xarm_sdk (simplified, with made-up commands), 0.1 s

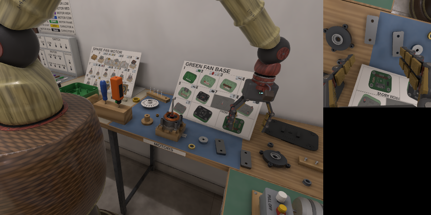R 364 -626 121, 0 2 -100, -15 99 2, 102. Base. Camera -242 -489 484, 83 28 -48, 33 -94 3
arm.set_servo_cartesian([364.4, -625.6, 120.7, 179.0, 0.0, -171.3])
arm.set_gripper_position(657)
base.move(0.0, 0.0, 0.0)

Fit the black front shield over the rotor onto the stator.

arm.set_servo_cartesian([360.5, -680.1, 95.4, 180.0, 0.3, -168.8])
